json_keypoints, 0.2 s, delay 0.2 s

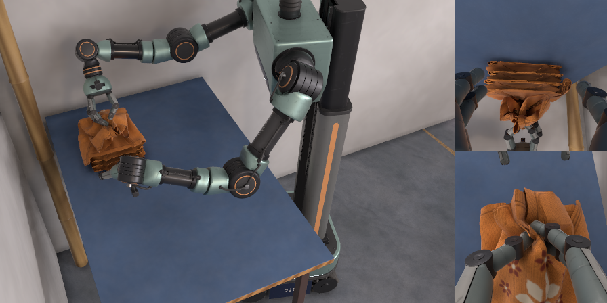R 643 6 141, -17 56 -81, 96 28 -1, 0, tips 0 -5 143, 12 7 149, -12 16 144. L 603 185 82, 21 -71 -67, 96 29 0, 110, tips 0 64 145, 12 -63 146, -12 -62 147. Base. Camera 437 1337 1201, -11 -72 -68, -99 15 0
{"right": {"points": [663.5, -61.6, 237.5, 633.0, 3.3, 140.7, 652.2, 9.0, 140.6], "thumb": [0.0, -4.9, 142.7], "index": [11.5, 7.2, 149.1], "middle": [-11.5, 16.3, 143.9]}, "left": {"points": [577.1, 270.7, 162.5, 664.6, 203.8, 82.0, 540.5, 166.8, 82.1], "thumb": [0.0, 64.1, 145.3], "index": [11.5, -62.7, 146.5], "middle": [-11.5, -62.3, 146.9]}, "base": [0.0, 0.0, 0.000]}

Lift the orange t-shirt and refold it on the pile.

{"right": {"points": [665.3, -67.3, 242.6, 634.1, -1.3, 146.8, 653.3, 4.4, 146.6], "thumb": [0.0, 18.8, 127.7], "index": [11.5, -23.7, 131.7], "middle": [-11.5, 5.2, 139.4]}, "left": {"points": [598.7, 267.9, 170.9, 671.9, 197.0, 89.7, 574.4, 169.1, 89.5], "thumb": [0.0, 50.3, 145.3], "index": [11.5, -45.5, 146.5], "middle": [-11.5, -46.9, 146.9]}}
